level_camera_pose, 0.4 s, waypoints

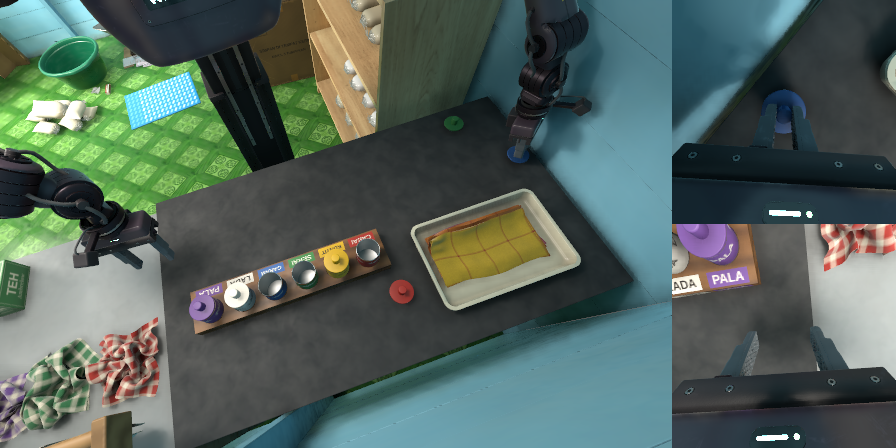R -442 581 202, 5 98 -20, -96 0 -26, 60. L 427 661 500, 20 97 -14, -57 0 -82, 17. Base. Camera 693, -7 91 42, 100 8 0
R389645301505598480404500474060 L607665375520597486443500418017 B500500500

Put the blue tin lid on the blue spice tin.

L605659374520597485440500420007
